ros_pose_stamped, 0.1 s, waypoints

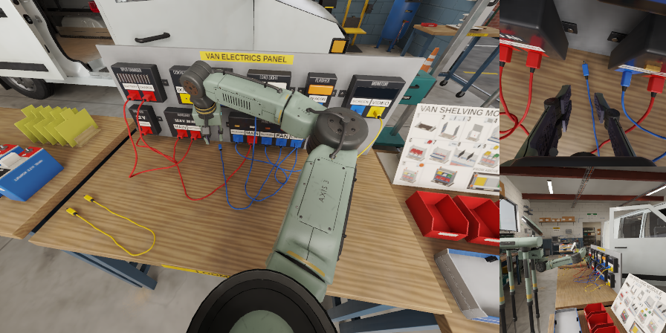R 772 227 111, 29 5 -96, 19 -98 0, 36. Base. Head 8 46. Camera 236 12 530, 69 10 -72, 15 -99 0
pose: {position: {x: 0.7721, y: 0.2273, z: 0.1107}, orientation: {x: -0.984, y: -0.096, z: -0.147, w: 0.012}}
gripper: {position: 0.0364}
base: {forward: 0.0000, left: 0.0000, turn_left: 0.000}
head: {pan: 0.146, tilt: 0.802}

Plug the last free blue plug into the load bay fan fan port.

pose: {position: {x: 0.7907, y: 0.2297, z: 0.0790}, orientation: {x: -0.983, y: -0.100, z: -0.151, w: 0.018}}
base: {forward: 0.0000, left: -0.0007, turn_left: 0.000}
head: {pan: 0.149, tilt: 0.800}
